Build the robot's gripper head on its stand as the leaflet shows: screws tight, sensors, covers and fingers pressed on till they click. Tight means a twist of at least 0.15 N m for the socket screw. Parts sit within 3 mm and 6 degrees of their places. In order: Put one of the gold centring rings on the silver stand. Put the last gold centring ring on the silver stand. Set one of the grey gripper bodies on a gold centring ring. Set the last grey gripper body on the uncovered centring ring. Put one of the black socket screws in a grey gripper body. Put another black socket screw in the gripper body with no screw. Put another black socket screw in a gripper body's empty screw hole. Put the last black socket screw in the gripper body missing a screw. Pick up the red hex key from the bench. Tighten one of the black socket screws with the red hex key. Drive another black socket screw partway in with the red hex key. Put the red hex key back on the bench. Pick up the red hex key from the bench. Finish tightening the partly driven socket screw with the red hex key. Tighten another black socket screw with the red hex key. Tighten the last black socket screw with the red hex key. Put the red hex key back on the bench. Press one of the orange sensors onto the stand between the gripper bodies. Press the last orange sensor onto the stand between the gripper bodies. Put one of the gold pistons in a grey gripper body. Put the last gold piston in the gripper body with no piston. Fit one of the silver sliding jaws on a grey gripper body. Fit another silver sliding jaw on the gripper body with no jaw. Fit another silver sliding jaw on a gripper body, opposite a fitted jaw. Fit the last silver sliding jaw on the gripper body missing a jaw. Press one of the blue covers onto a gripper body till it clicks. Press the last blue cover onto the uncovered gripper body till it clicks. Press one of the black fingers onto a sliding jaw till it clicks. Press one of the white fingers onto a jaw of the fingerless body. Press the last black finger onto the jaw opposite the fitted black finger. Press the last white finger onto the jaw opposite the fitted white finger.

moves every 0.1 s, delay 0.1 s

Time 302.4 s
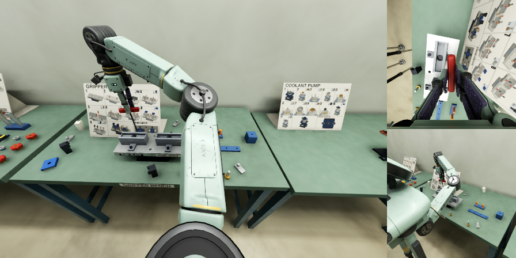C541 R428572366500600500476500597015e501544325 E501541

R501498501500453500500
R504499500500468500500
R510500500500485500500
R519500500500490500500e519498498
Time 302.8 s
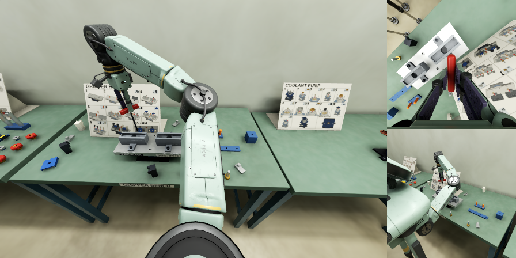C541 R429572366500600500421500562015e503546326 E501541

R528499500500488500500e528492494
R534499499500485500500e533493493
R538499499500483500500
R539499499499483500500
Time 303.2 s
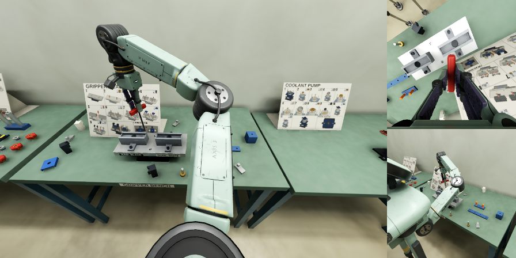C541 R442571366500600501411499545015e517544323 E501541

R540499499499483499500e533499491
R540500499499483499500e533494487
R538500499500483500500e531497487
R534500500500485500500
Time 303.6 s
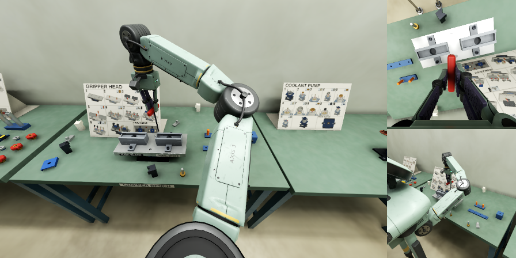C541 R457571365500600500403500524015e528543320 E501541

R529500500499487499500
R520501500499491499500
R511501500500495500500e509497494
R505500500e505494495
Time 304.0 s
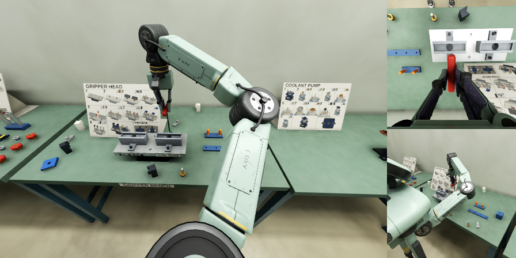C541 R470572365500600500400500504015e538544316 E501541

hold
hold
hold
R499501499
R499502499
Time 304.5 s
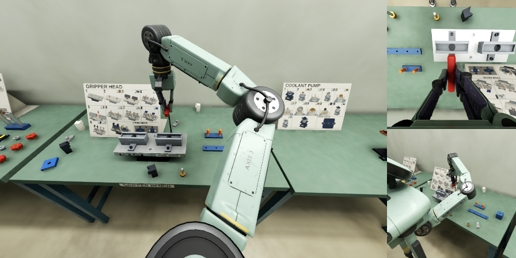C541 R471572365500600500400500503015e538543315 E501541

R499506499
R500509500
hold
R500502500
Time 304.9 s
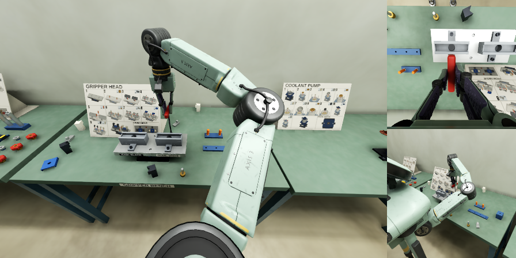C541 R470574365500600500400500503015e539545315 E501541

hold
hold
R500501500500522500500
R500501500500545500500
R500501500500554500500
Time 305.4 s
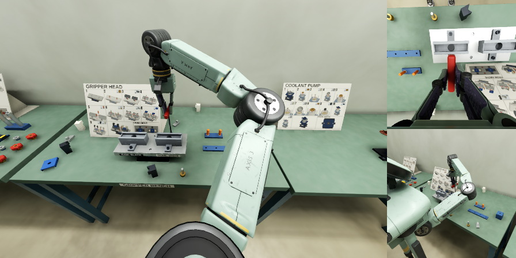C541 R470574365500600500401500516015e539544315 E501541

R500501500500554500500
R500501500500554500500
R500501500500554500500
R500501500499554500500e499494497
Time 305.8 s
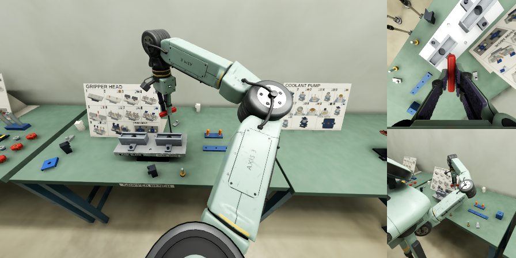C541 R470574365500600501451500587015e539537311 E501541

R500501500500555500500
R500501499500554500500e500499499
R500501499500554500500e501502501
R500501500499554500500e500503502
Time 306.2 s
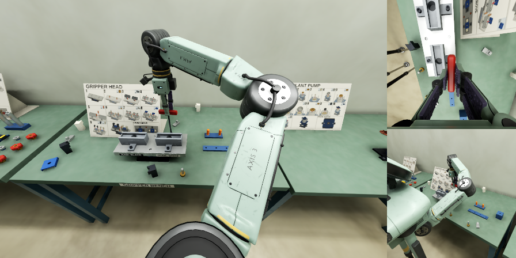C541 R470574365500600501521499598015e539535310 E501541

R500500500499555501500e499501501
R499500500500555500500e500503501
R499500500500555500500e500501501
R499500500500555500500e500497499
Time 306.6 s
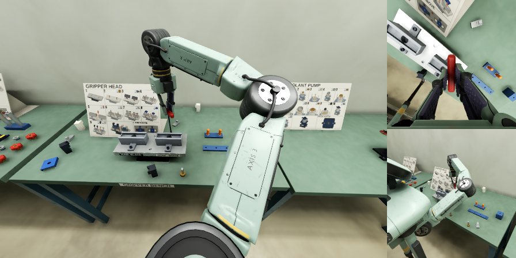C541 R470574365500600500585500553015e539536311 E501541

R500500500500555501500e500500500
R500500500500554501500e500501500
R499500500500554501500e500502501
R499500500500554500500e500500501
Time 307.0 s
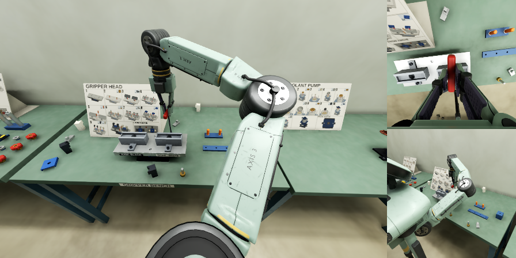C541 R470574365500600500597500474015e539535310 E501541

R499500500500555500500e500502502
R500500501500555501500
R500500501500554501500e501501500
R500500500500555501500e501501500
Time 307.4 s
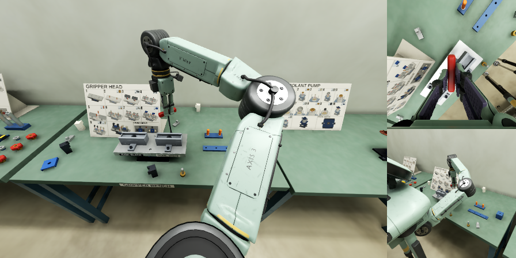C541 R470575365500600500540500408015e538535311 E501541

R499500500501553500500
R500500500501540500500
R500499501500525500500
R500496501500513501500
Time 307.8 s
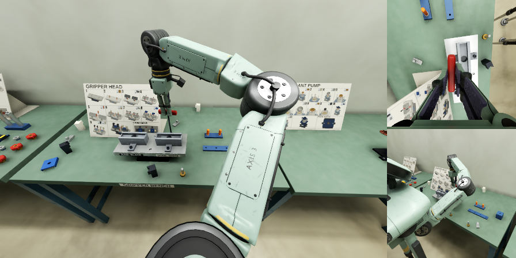C541 R470574365501600500478500402015e538533309 E501541

R500494500500500500500
R500494499501477500500
R500498500501456500500
R500500500500447500500
